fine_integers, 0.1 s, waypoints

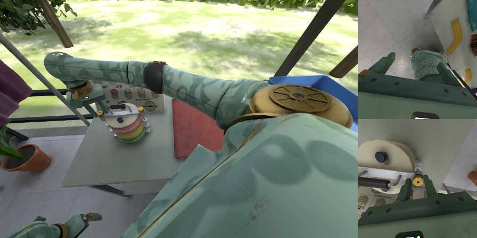R 602 -100 989, 1 0 -100, 33 94 0, 32. L 343 218 769, 0 0 -100, 0 -100 0, 110. Base. Head -50 52. Camera 109 -57 1385, 40 -47 -78, -76 -65 0
60170,-9973,98906,5282,30892,-44,3215,34290,21798,76909,-31413,-2,14,11000,0,0,0,-8662,8993

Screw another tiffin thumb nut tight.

60175,-9909,98865,1242,31305,-12,3214,34259,21783,76958,-31413,-1,7,11000,-68,-11,-4,-8660,8993
